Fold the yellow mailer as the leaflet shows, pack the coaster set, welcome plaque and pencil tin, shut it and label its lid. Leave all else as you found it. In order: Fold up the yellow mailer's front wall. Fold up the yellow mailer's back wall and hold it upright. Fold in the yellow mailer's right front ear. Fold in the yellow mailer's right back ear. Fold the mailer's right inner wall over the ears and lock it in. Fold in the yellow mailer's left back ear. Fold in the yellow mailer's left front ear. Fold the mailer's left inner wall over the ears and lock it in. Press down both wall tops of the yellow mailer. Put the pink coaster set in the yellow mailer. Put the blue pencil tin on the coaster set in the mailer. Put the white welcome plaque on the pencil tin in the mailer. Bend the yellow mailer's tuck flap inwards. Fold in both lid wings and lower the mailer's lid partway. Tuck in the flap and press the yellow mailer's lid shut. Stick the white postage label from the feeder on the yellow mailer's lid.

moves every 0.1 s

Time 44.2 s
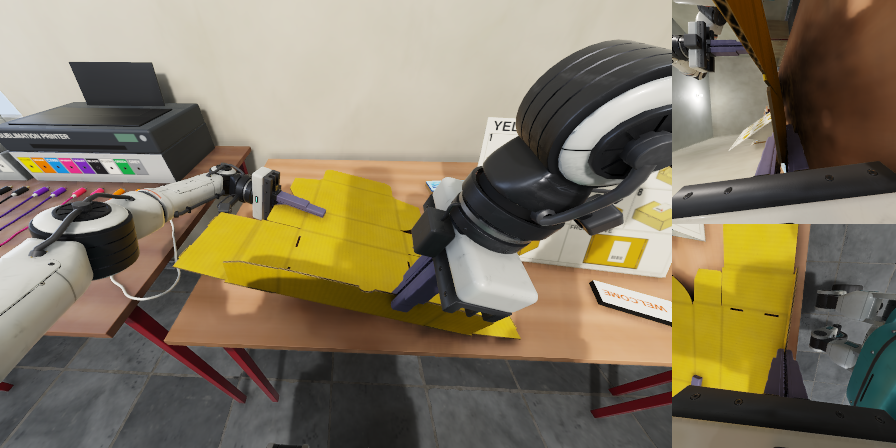C542 R524573292479597511487509401002e609492267 L493586354594520472478597496007e422550301

hold
hold
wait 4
R500501501 L501499501505501499500
R500502502500501499500 L502498502511503497500
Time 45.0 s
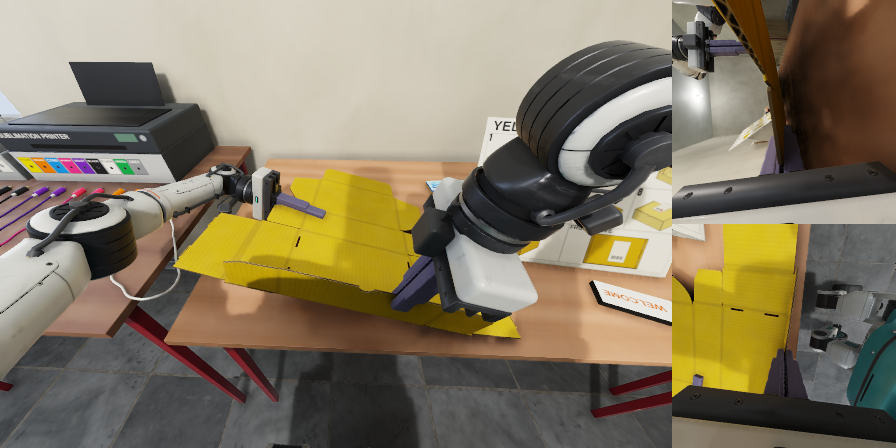C542 R524574292479597511487509401002e609492267 L493585354594521472478598499003e422550301

R500504502 L503497502515504496500
R500505502499501498500 L503498501517504496500
R499505503499501498500 L503497500519504495500
R500505503499501498500 L503498500522505494500
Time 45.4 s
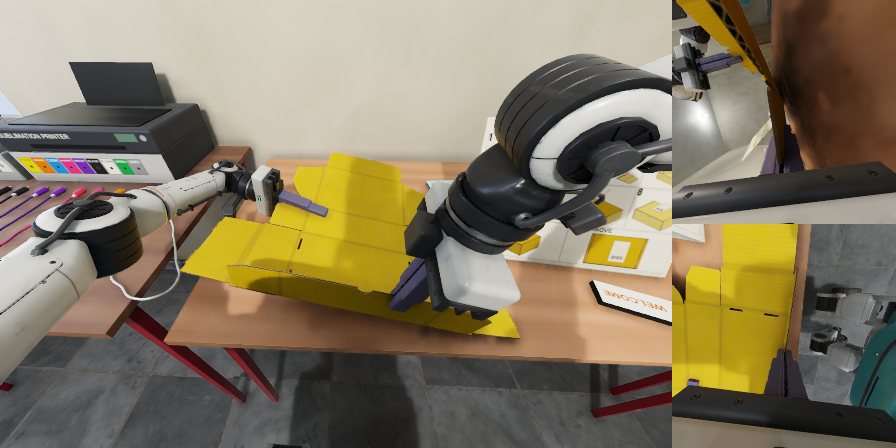C542 R524576293483598510487508401002e606491269 L495584354594521472485596524003e423550301

R500505504500501497500 L503498499524505494500
R500506503500502497500 L503498498525505493500
R499506504500502497500 L502498497527505493500
R500507504500502497500e487494505 L502498496527505493500e484495496
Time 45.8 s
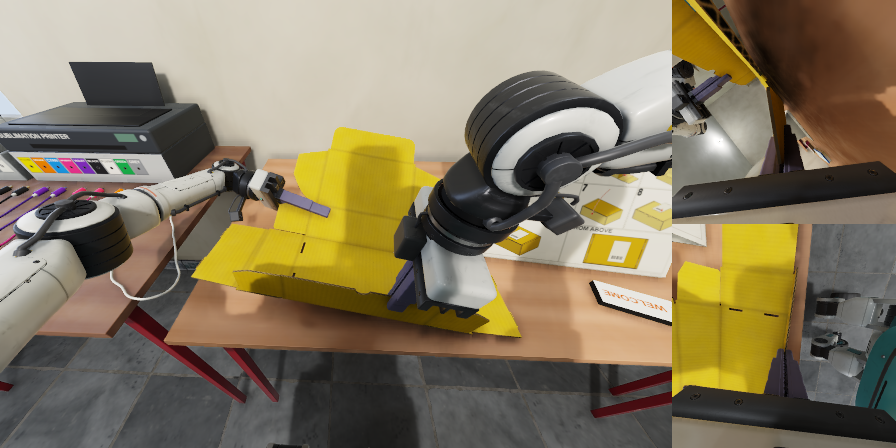C542 R524579295488599510486508401002e602490272 L496583354594522474497581558003e419550300

R500507504500502497500e487495505 L502499494527504493500e482496496
R500506504500502497500 L501500493527504492500
R500506505500501497500 L501502493527504493500
R499507504500501497500 L500502493526503493500
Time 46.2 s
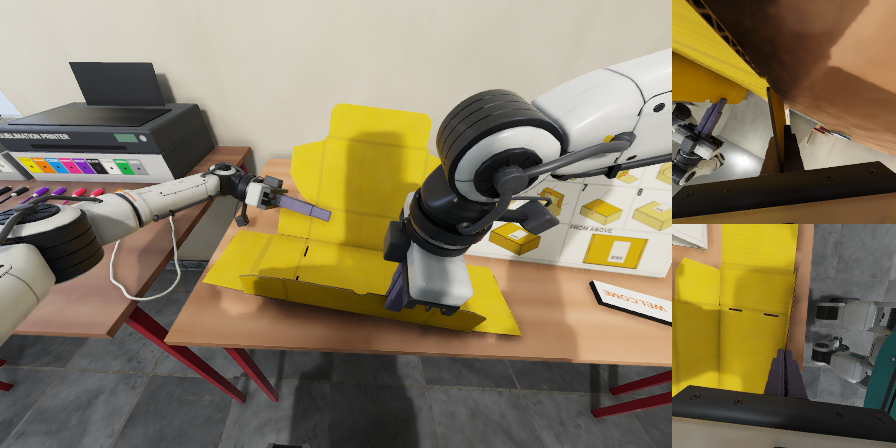C542 R524582297494599509485508401002e597489275 L497583351595522478508552585003e411549297

R499506503500501497500 L500504492524503493500
R499505503500501497500 L499504493523502493500
R500505503500501498500 L499505493521502494500
R500505503500501498500 L500504494518502495500
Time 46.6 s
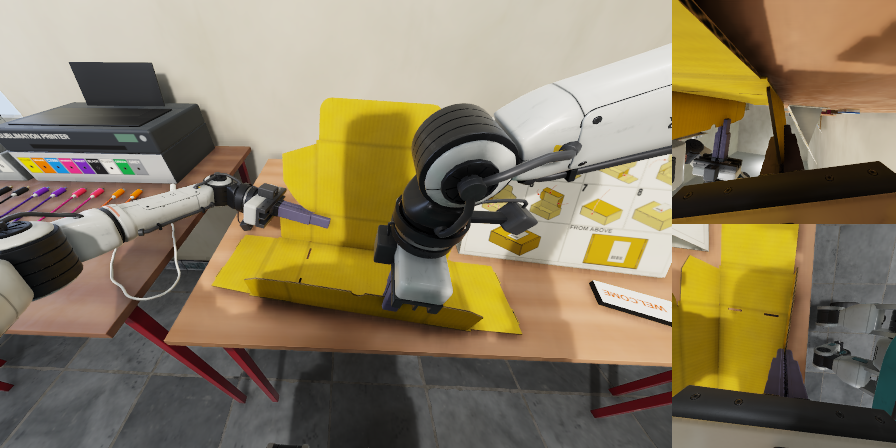C542 R523585298498600509484508402002e592489278 L497585348596520481514522596003e404553293

R500504502500501498500 L500505495515501496500
R500503502 L499505496512501497500
R499502501 L499504498508501499500
L500504499
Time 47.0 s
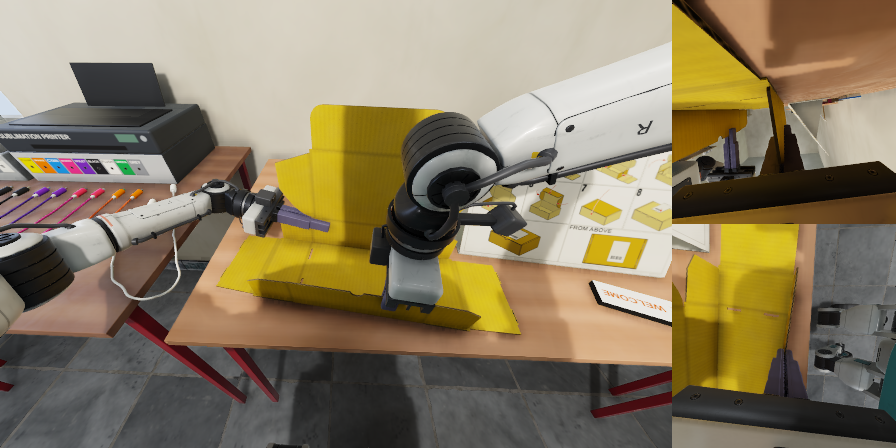C542 R523586299501600509484509402002e590489279 L497586346597518484516500599003e401555291

hold
R500501500499500500500
hold
R500501500500500499538
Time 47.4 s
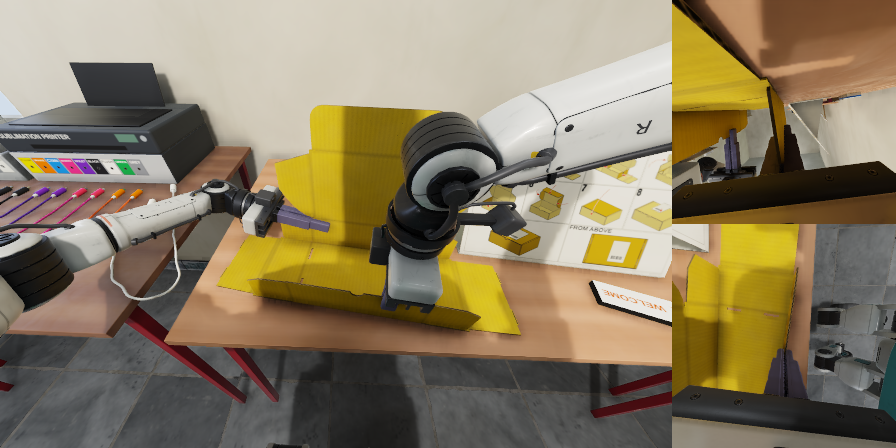C542 R523586299501600509483509402002e590489279 L497586346597518484517500599003e401555291

R500501499504500498500
R499501497509500498500
R499502496511500497500
R499502496510500497500
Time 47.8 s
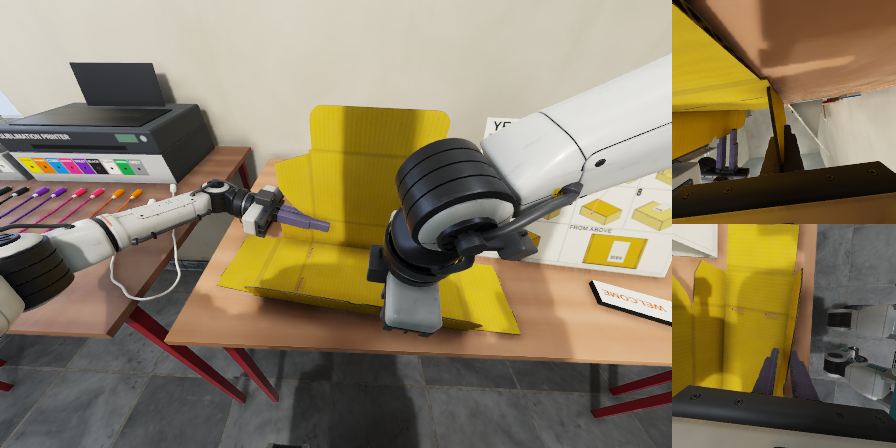C542 R523587298504597523484523404032e586485277 L497586346597518484517500599003e401555291

hold
R500498499501500500500
R500489497
R500480494500499500460e507491487
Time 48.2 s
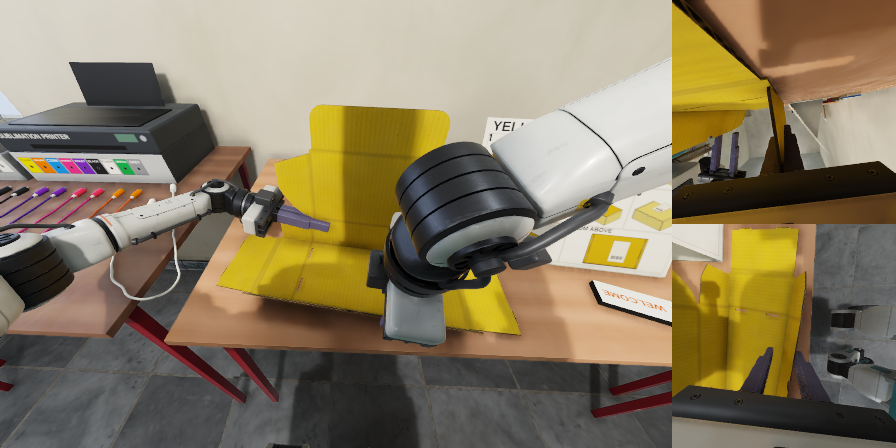C542 R523583296504597526484526405040e585482275 L497585346597518484517500599003e401555291

R504476491501494502500
R511477489501488505500
R522485488498480508500e562518471 L500504500
R528494486495473509500e575538468
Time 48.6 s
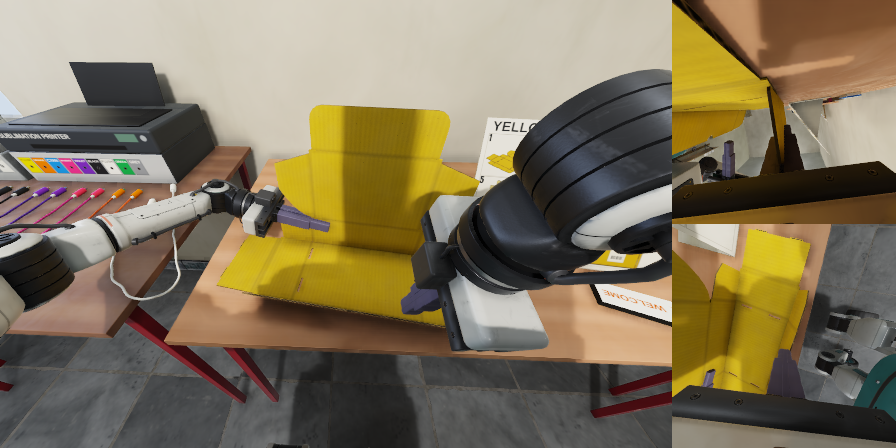C542 R528575292492596525500525403000e603484265 L497585346597517484517499599003e402555291

R528498486495471511500e574556465
R525500488498473513500e563563460 Le500498500
R523502489501475514500
R522502490502475514500
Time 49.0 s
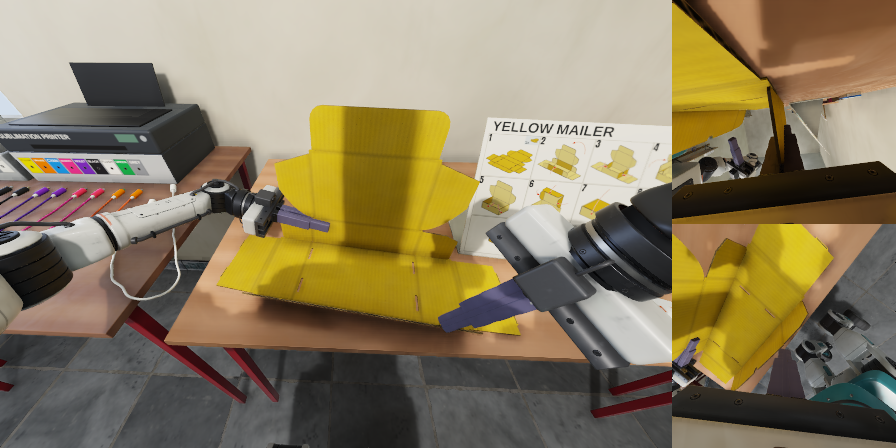C542 R539575286465593513535526410000e632511247 L497586346597518484517500599003e401555291

R521506491505476514500
R520514492512478515500
R520519492517479517500
R517524494518482515500
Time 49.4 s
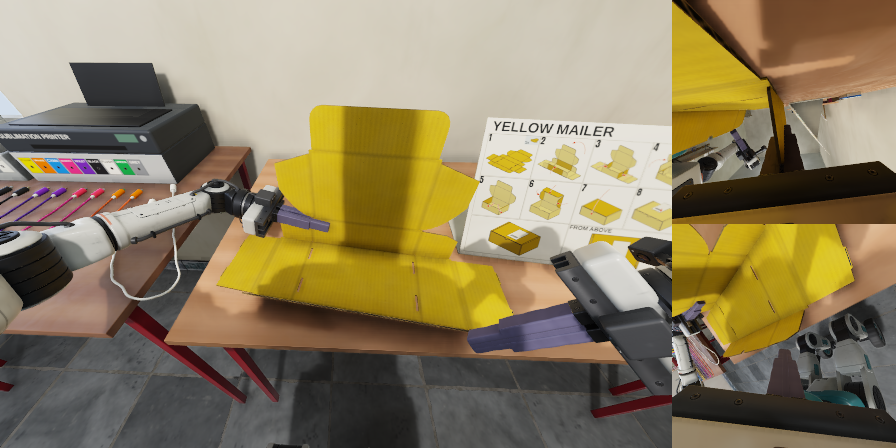C542 R549582282436576511554555436000e639540220 L497586346597518484517500599003e401554291

R512534502517488508500
R508537512514494502500e496505480
R505528521508498500500e503485508
R504515527e507478527
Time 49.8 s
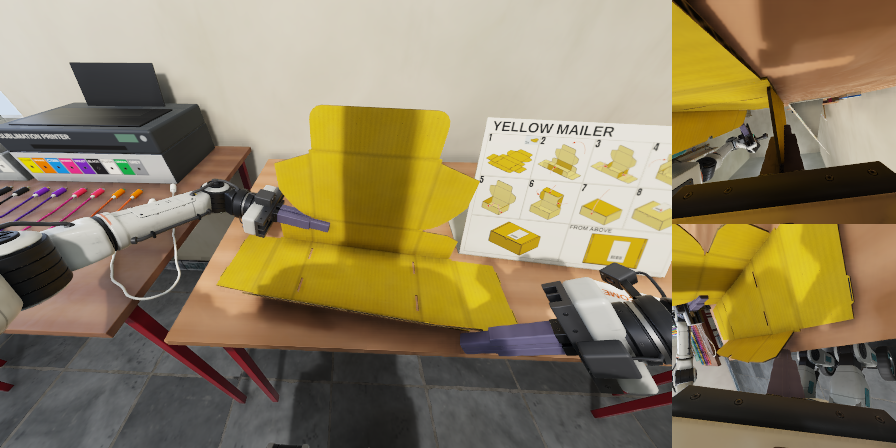C542 R552594286431570518555567451000e638544210 L497585346597518484517499599003e401555291

R503501530501500498500e506482532
R501491531504498498500
R495489531510495497500
R487489529514492496500
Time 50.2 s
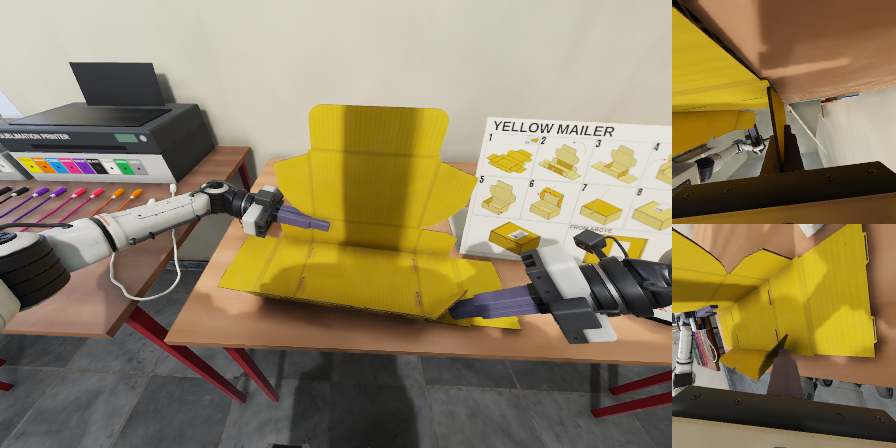C542 R551592301432571520561569461000e639537224 L497585347597517485515499599003e401555291

R480491525517490495500
R475494519518490495500
R470496510518490495500
R468498503515492496500
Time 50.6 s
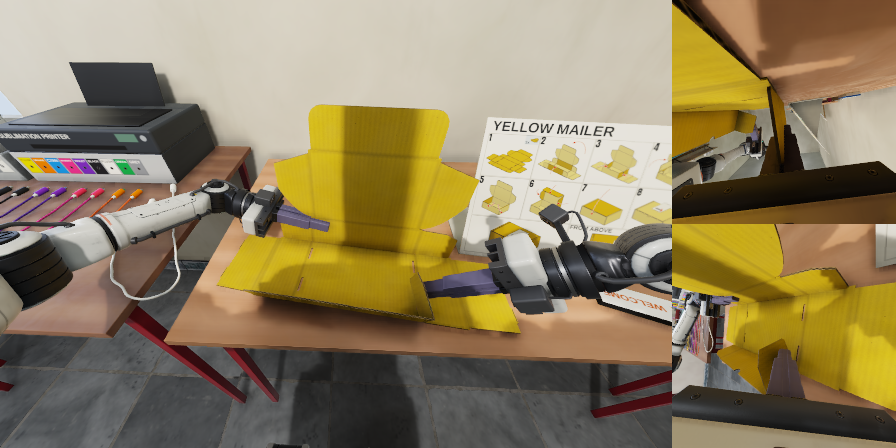C542 R541590307434570527569571487000e638532236 L497585346597517484516499599003e401555291

R468502494508496498500
R472506489503498499500
R479507488
R487506490
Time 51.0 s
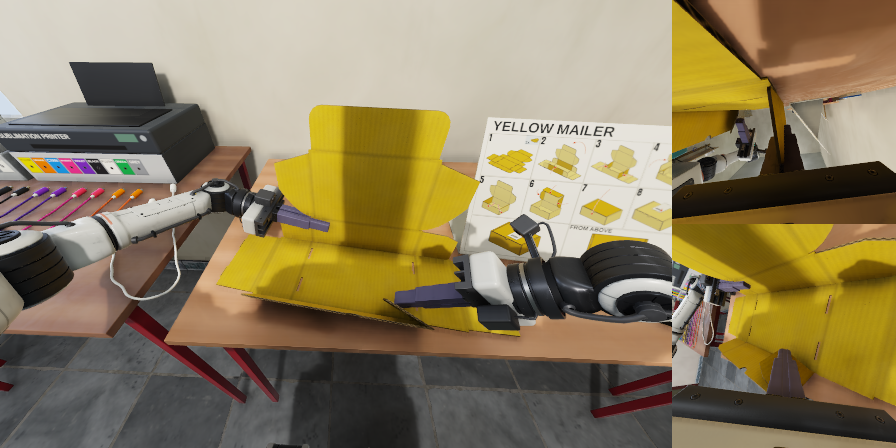C542 R528592303434569530571570496000e636530245 L497585346597518483517499599003e402554291

R494504494499499501500
R501501501
R506497511500501500500
R511493520
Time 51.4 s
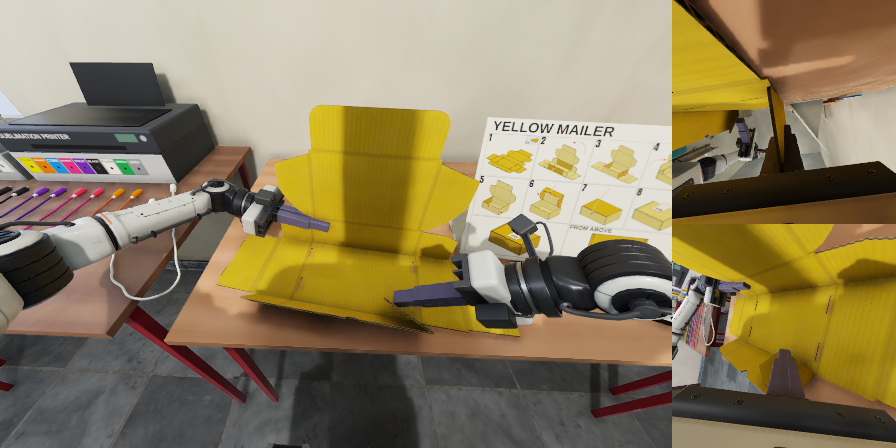C542 R529591305434569530571570496000e636530246 L497585346597518483517499599003e402554291

R519490529
R527488531
R534487525
R539487519501500499500
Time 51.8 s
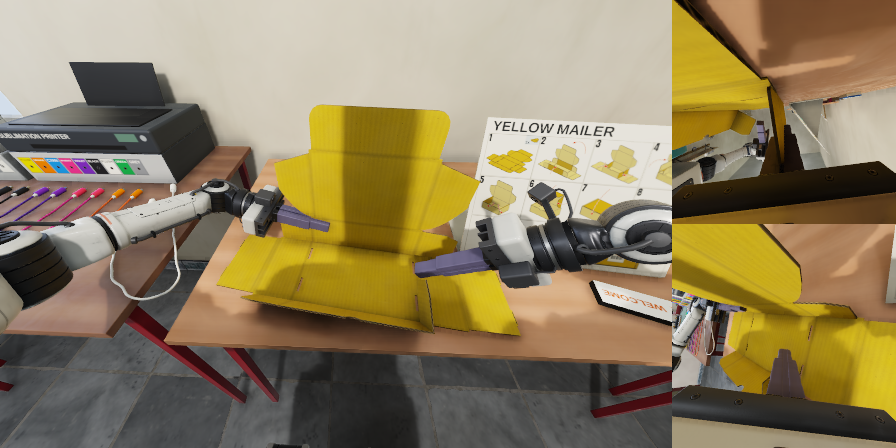C542 R542586317434569530571570496000e637530243 L497585346597518483517500599003e401554291

R542489517503501499500
R542493517505502498500
R542499518507504497500
R540503521508504497500
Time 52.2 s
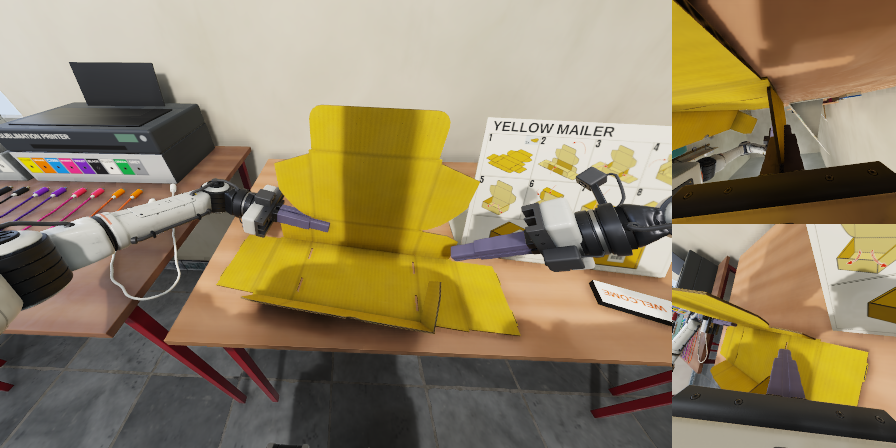C542 R559583324437568537573569499000e639533234 L497585346597518483517500599003e401554291

R534508528507504497500
R524512534505503498500e497495514
R512515538e495491528
R499517536e492491536
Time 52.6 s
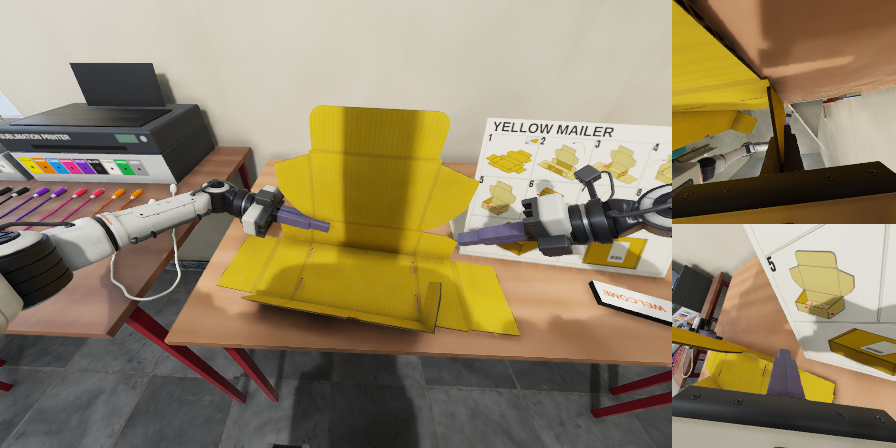C542 R569589340439566544574567501000e638532240 L497585346597518484517500599003e401554291

R482519523
R475517505
R482509486499500500500
R489503474498499501500
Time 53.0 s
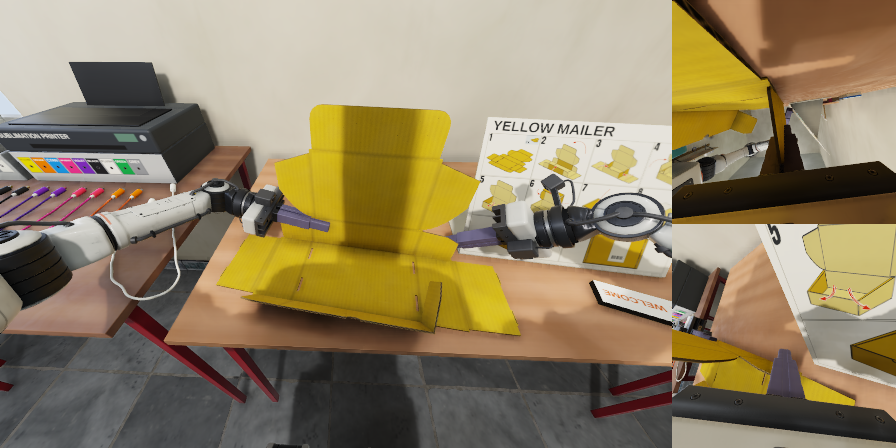C542 R561594340439567543574567501000e636531247 L497585346597518483517500599003e401554291

R491501470497499501500
R488501471496498501500
R482500475496498501500
R476500480495498502500
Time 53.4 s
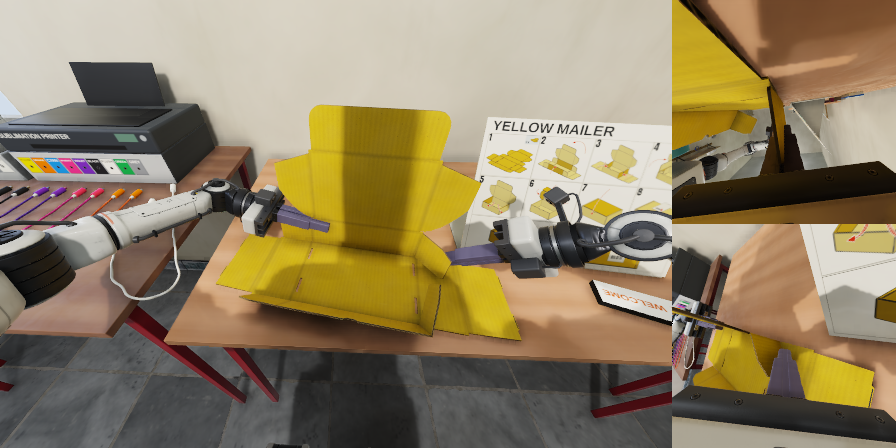C542 R556594329438568539573568499000e637532241 L497585346597517482518500598003e402554292

R472500486495497502500
R470500493496497502500e494491520
R469500501496498502500
R470500509496498501500
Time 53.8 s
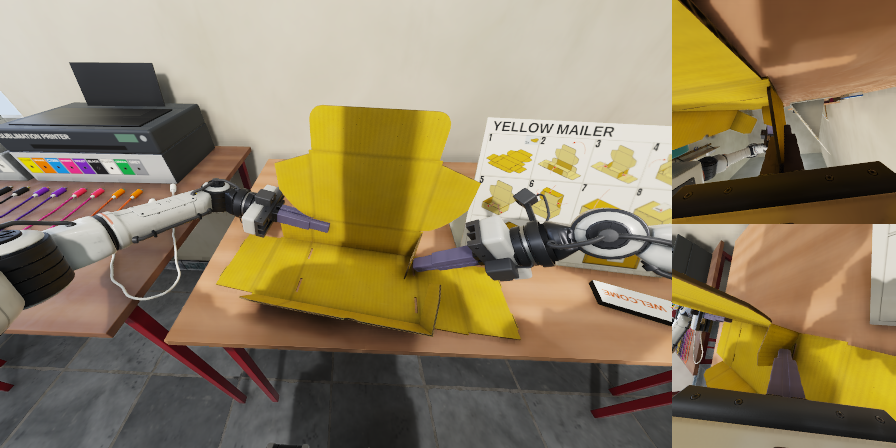C542 R542594326435569531572570496000e635529249 L497585346597518483518500598003e402554292

R473500516
R479500520
R486500519500500501500
R492500515
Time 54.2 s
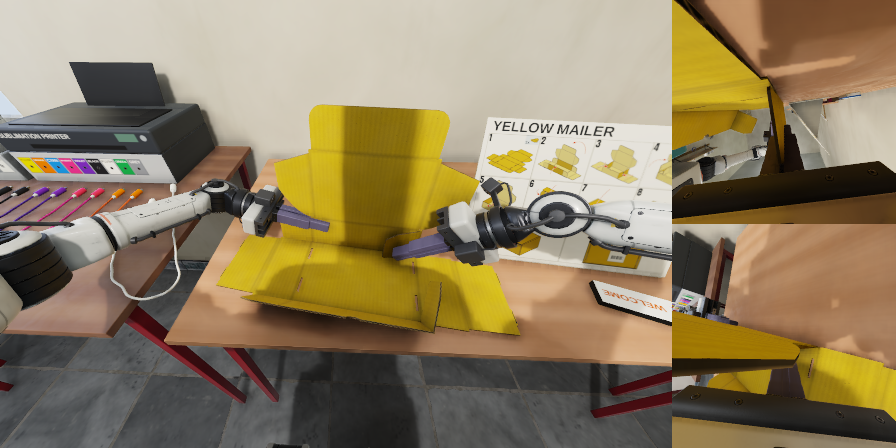C542 R534594333434569530571570496000e629526262 L497585346597518484517500599003e401554291

R497500508
hold
hold
hold
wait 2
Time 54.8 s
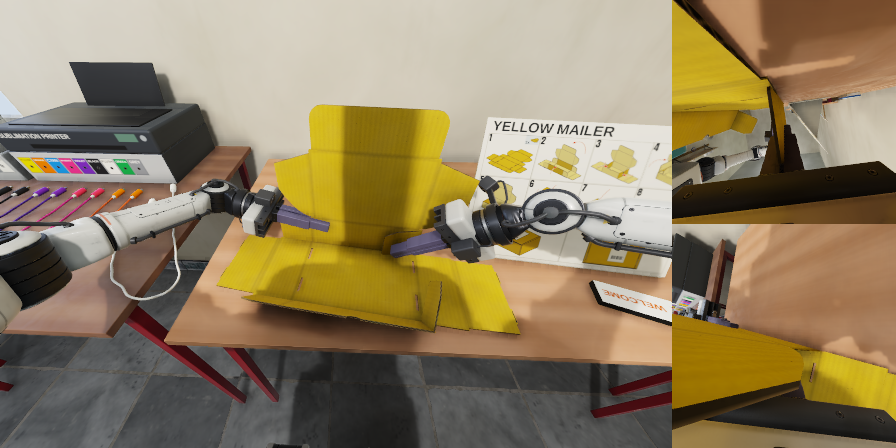C542 R533594334434569530571570496000e628527263 L497585346597518484516500599003e401554291

R500499500
R502493494
R506486486
R512478479e512495474
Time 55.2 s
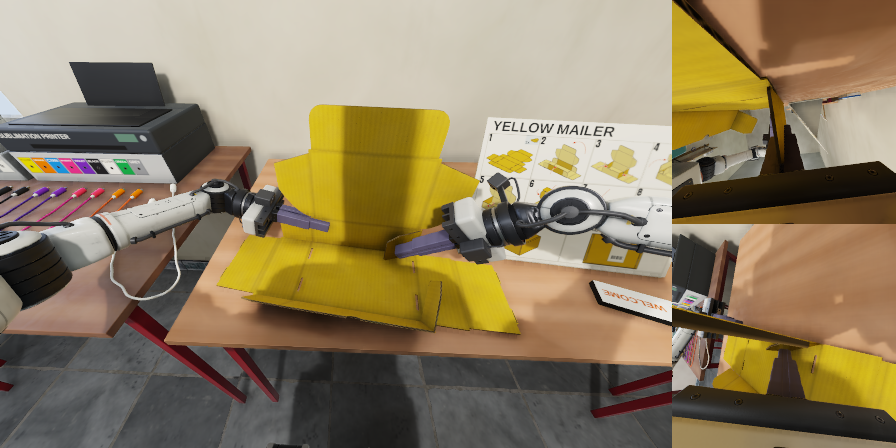C542 R535590330434569530571570496000e630526259 L497585346597518484516500599003e401554291

R519472476e514497466
R527472477499500500500
R533475480498501500540
R532482481494505502540
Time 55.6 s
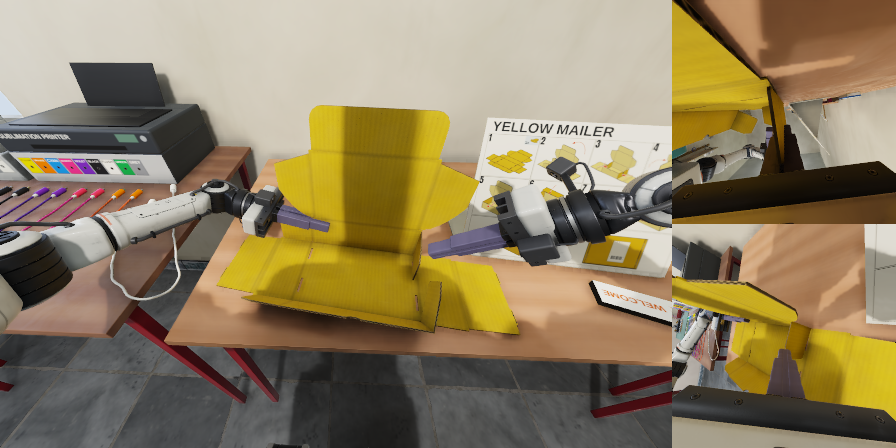C542 R546579322434569530571570494000e637527242 L497586346597518484517500599003e401555291

R530489481488509504540
R531498479480515507540
R533504476474521509540
R536507473469526510540
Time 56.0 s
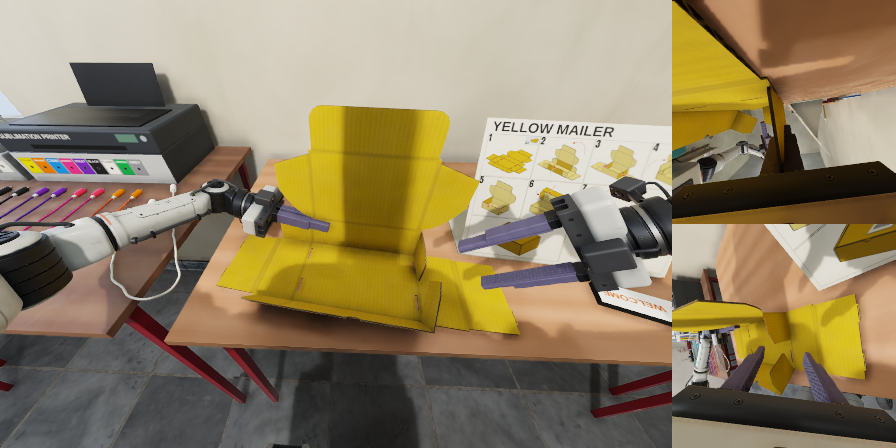C542 R560577312434570526559570460071e639534228 L497586346597518484517500599003e401555291

R539508471465528511540
R539512471464530512536e497520470
R538517471463530511500e496520473
R535522474464528509500e497511478
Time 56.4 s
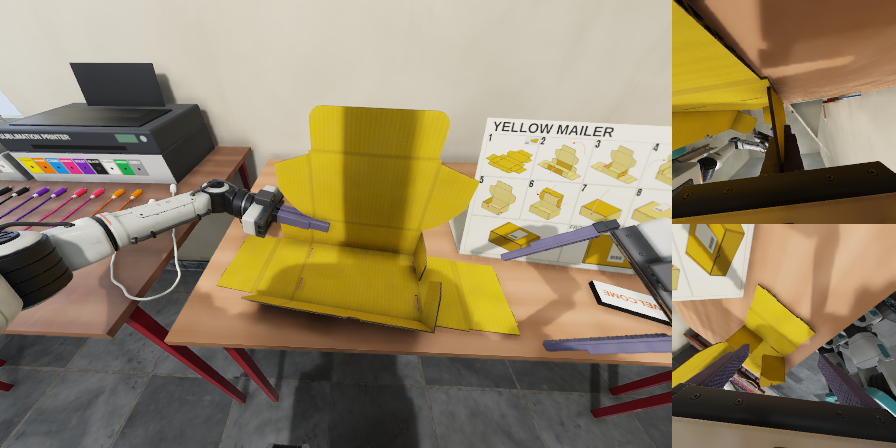C542 R579583298432571517512535407127e638543214 L497586346597518484517499599003e401555291

R530525478467526508500e497505483
R523521483474521505500
R516514489483514503500
R508508495491507501500
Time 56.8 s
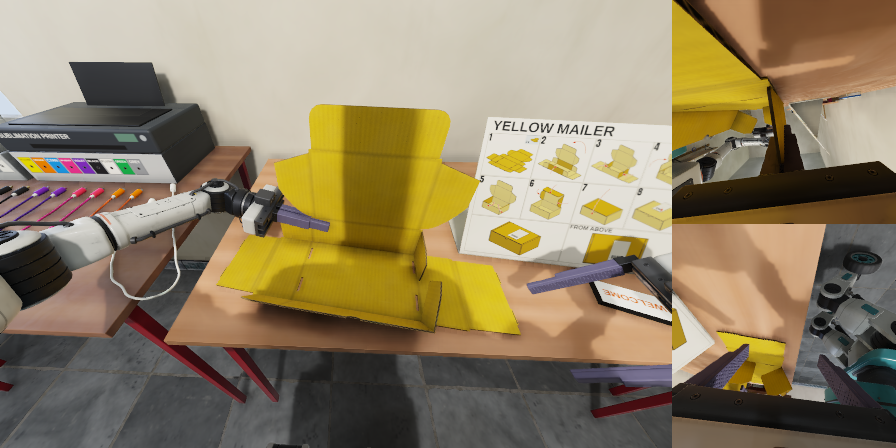C542 R588591291430571512484501401127e637545208 L497585346597518484517499599003e401554291

R502503499
hold
hold
R499506501 L498498501499500497500
R499511501 L496492502498500493500
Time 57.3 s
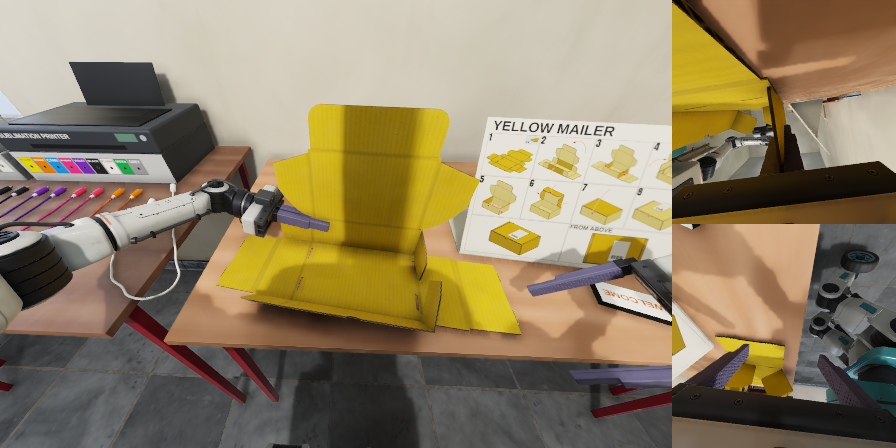C542 R588592291431571512483500401127e637544208 L497585346597516484517500599003e401555291

R498512500 L496487502498500492500
R497511500 L496487502499500493500
R493508501 L497491501500500495500
R489503502
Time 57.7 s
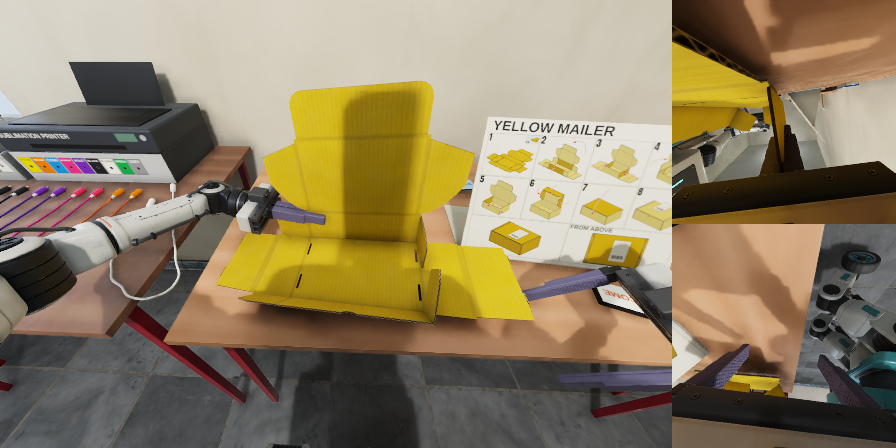C542 R587596291431571512483500401127e638544209 L495581347598508484517500599003e401557291

R482501504
R477502504
R480502503
R485500502 L501501500
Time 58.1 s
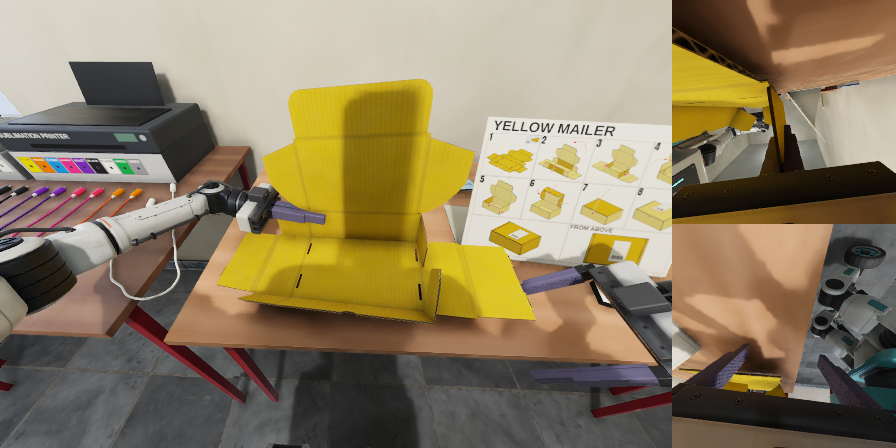C542 R578597293431571512483500401127e638542211 L495580347598507483517500599003e402557291

R486496503501500498500 L503506499501500502500
R485491503501500494500 L504511499501500505500
R480488503501501488500 L504513499501500506500
R476487504501502482500 L504513499502500506500
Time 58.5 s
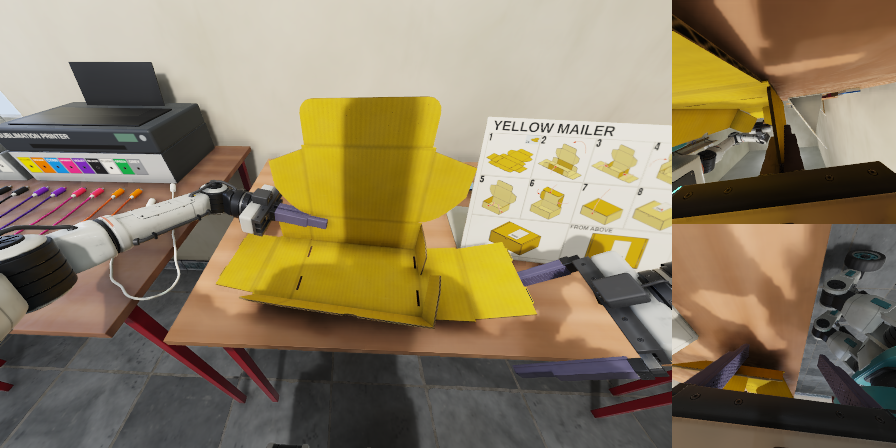C542 R571594294438578513483503402127e639540215 L496584347598514483517501599003e402556291

R477487505500503479500 L503507500502499504500
R478488504500503478500
R478490504500503479500e495468555
R477491505500504482500
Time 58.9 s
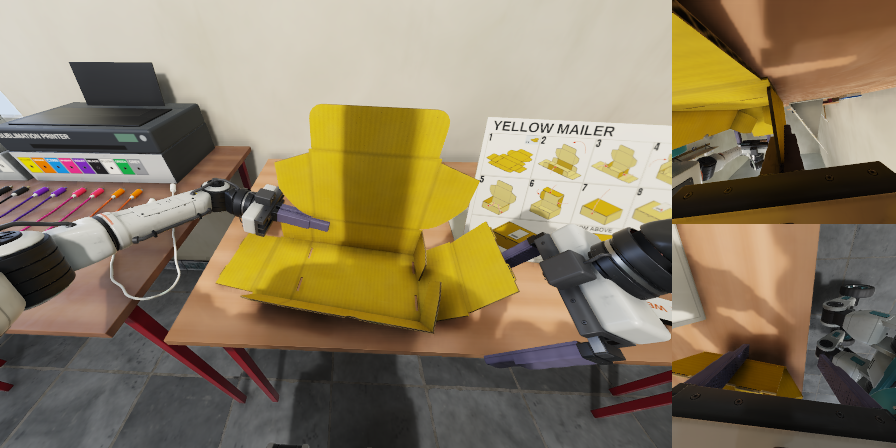C542 R560589296468593516480510402127e638530235 L497585347597518483517500599003e402555292

R476494505501504487500
R475498504502504493500
R477499505503507496500
R478499506503511497500
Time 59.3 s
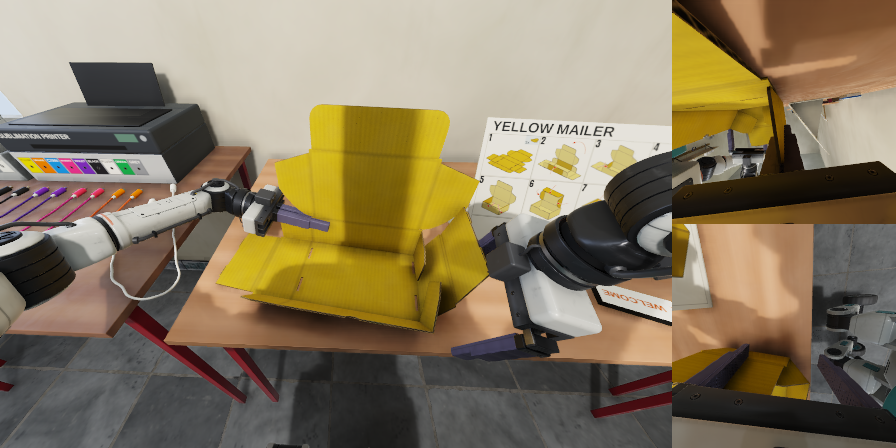C542 R550587298484596521474516405127e631518255 L497585347597518483517500599003e402555292

R481500506502516498500
R486500507501520500466e479482524
R492498510499521501500
R496495514498520502467
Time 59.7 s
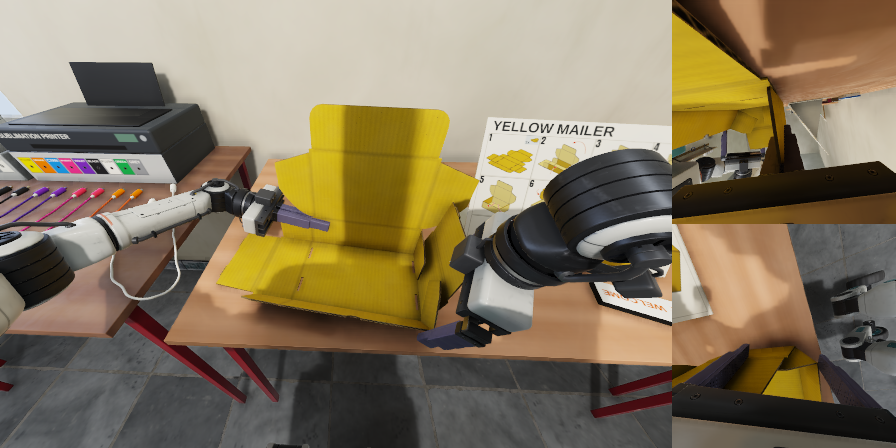C542 R544587301492596526448518416127e621510267 L497585347597518484516500599003e402555291

R497491514503512499500
R497489511510503493500
R496488506513497489492
R495489503512493487500
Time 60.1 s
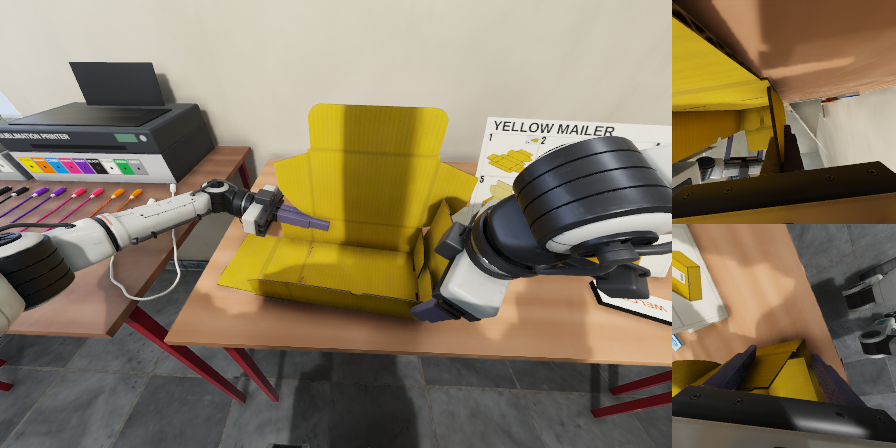C542 R543583305501594535442528424100e614504272 L497585347597517484516500599003e402555291

R495491503509489488496
R494493503505486490500e483486505
R493496502501483494500
R490499502498479499500
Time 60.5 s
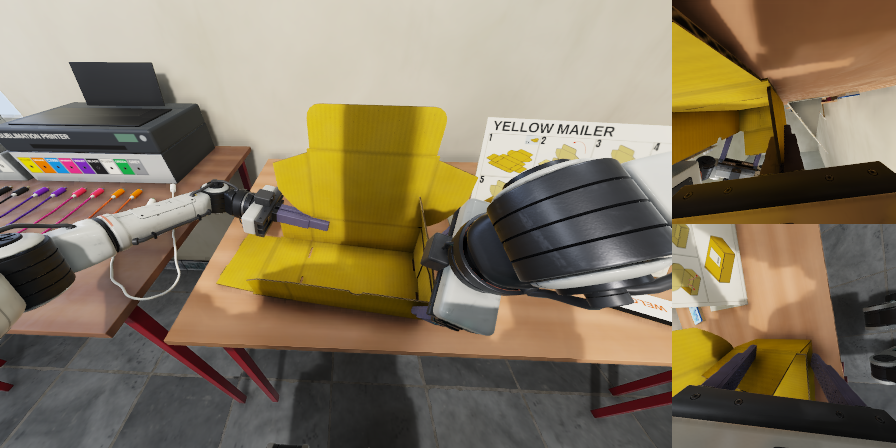C542 R540579306509588546462545420100e607498275 L497585347597516484516500599003e402555291

R490502502497476504500
R491505502496476507488
R493507501494480507500
R494508501492484506500
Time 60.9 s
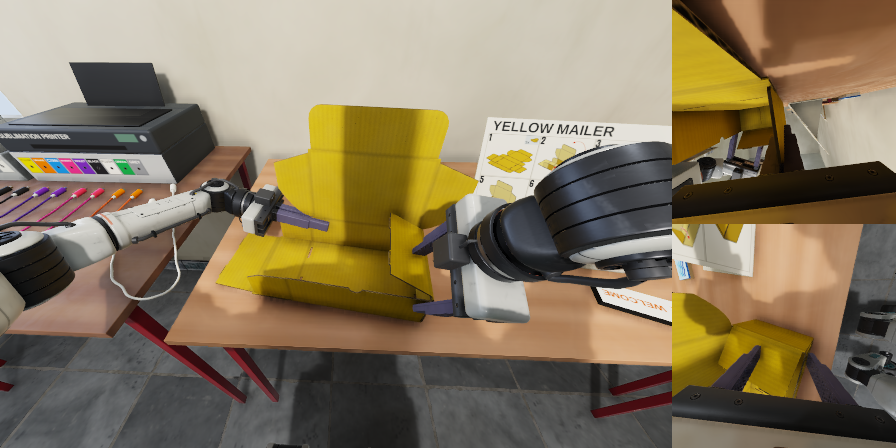C542 R537580307487591540490539408085e618507269 L497585347597518484517500599003e402555291

R494510501488486504500
R495510500483488501520
R498508496485490492500e481492519
R501507493490488483485e469481525
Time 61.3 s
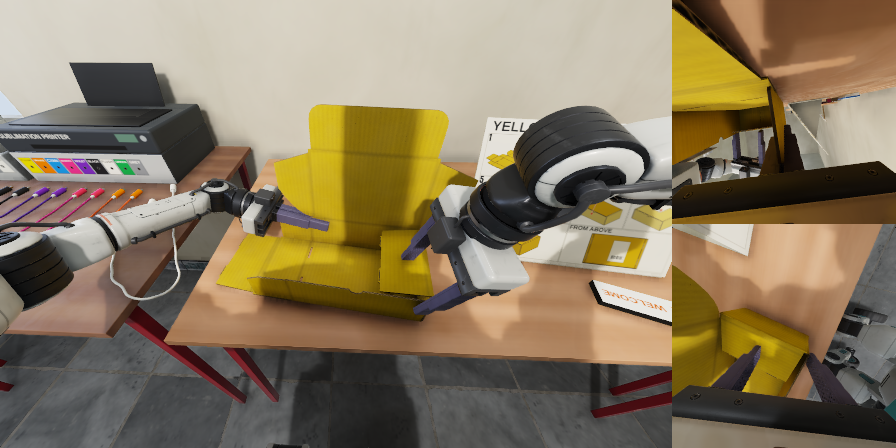C542 R535583307484597519508520402085e616509272 L497586347597518484516500599003e401555291

R505505496495481481500
R508503502499474484500
R510502506500469489500
R509501509499466493500
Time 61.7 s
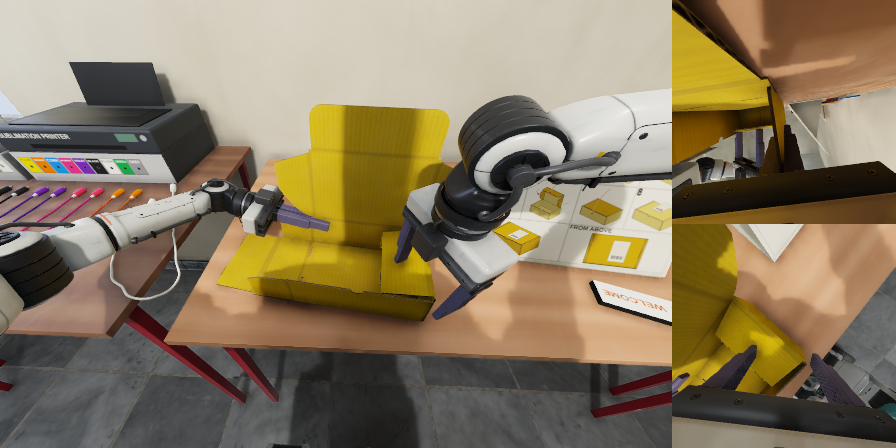C542 R538584307502599515546512412089e608505278 L497585347597518484516500599003e402555291

R509502510497464495500
R509500513498464495500e506505498
R509501512499465495500
R508501512499466495478
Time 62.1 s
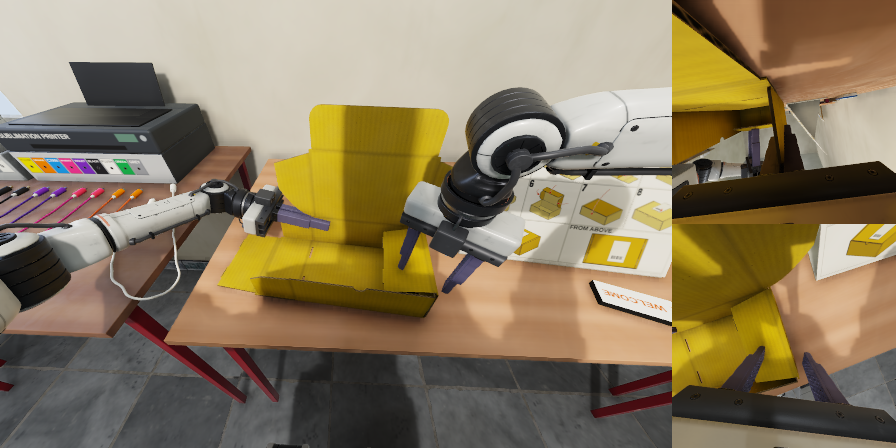C542 R541584311502599514583506444070e610508278 L497585347597518486514499599003e401555291

R505502513496470496500
R503506512493476497500
R501513511492486500500
R502520507491496501500
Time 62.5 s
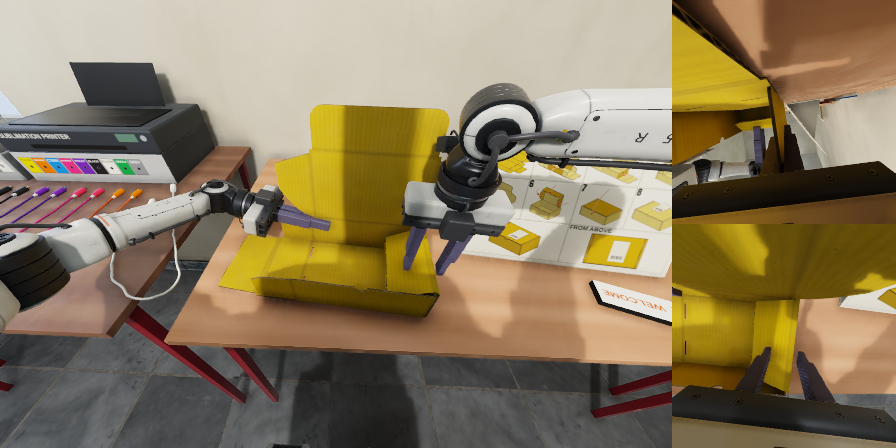C542 R542585316501600508598501482048e609512281 L497585347597518486514499599003e401555291

R502524504494500500500
R502525502e497508505
R502522501499501499503e499506503
R502518500e500505502
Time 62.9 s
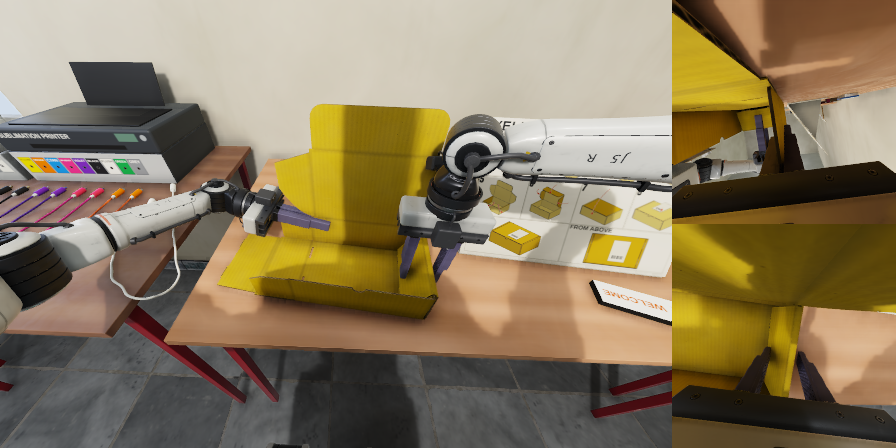C542 R542595318500600500599500484048e608516283 L497585347597518485515499599003e401555291

R502511500
R503504499500500500460
R503501500500500500460
R501500500500501500460
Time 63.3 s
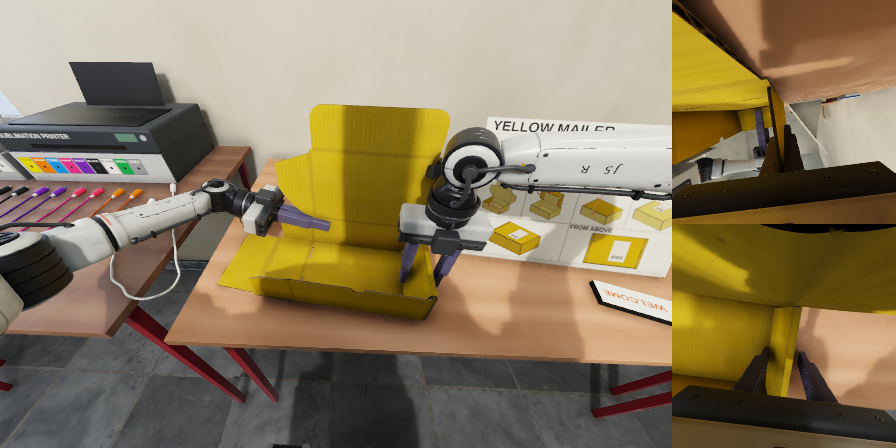C542 R543597318500600500599500484051e608517283 L497585347597518484516500599003e401555291

hold
R501500500500500500464
hold
hold
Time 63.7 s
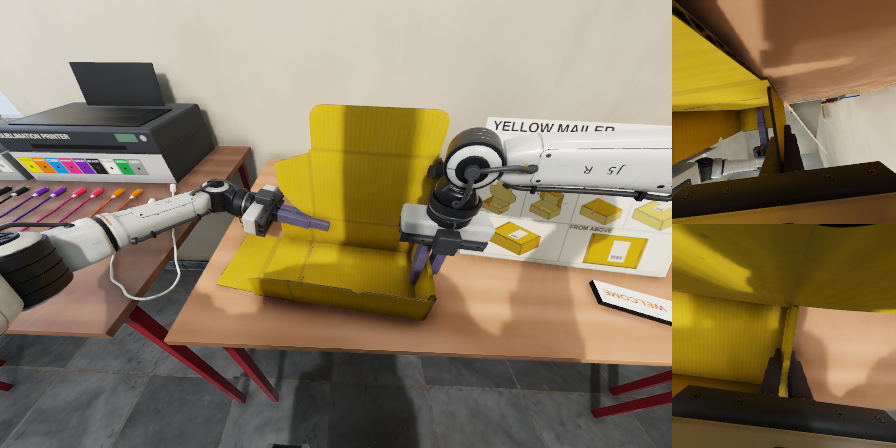C542 R544597318499600500599501484011e609517283 L497585347597518484516500599003e401555291

hold
R499500501
R499503501
R499506501
R499511501
